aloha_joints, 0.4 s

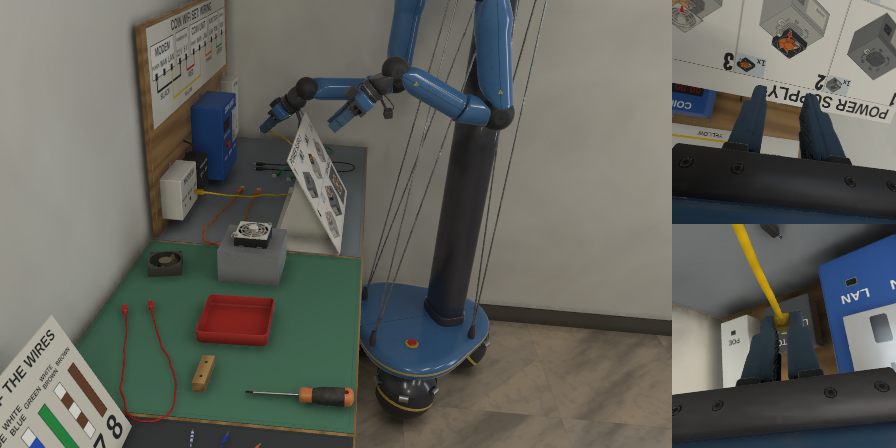R joints -1 -3 96 -33 -62 52, 526 -311 150, 50 -47 -73, 68 73 0, 13. L joints -15 -22 138 0 -71 0, 426 121 298, 68 -18 -71, 26 96 0, 34. Torso joints 838. Base. Camera 955 1628 805, -31 -83 -46, -95 31 6
[-0.269, -0.382, 2.404, -0.004, -1.241, 0.002, 0.36, -0.026, -0.061, 1.668, -0.573, -1.089, 0.906, 0.14, 0.838, 0.000, 0.000, 0.000]

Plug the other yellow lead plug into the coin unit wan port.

[-0.269, -0.381, 2.404, -0.004, -1.241, 0.002, 0.36, -0.070, -0.023, 1.538, -0.480, -0.876, 0.728, 0.00, 0.838, 0.000, 0.000, 0.000]
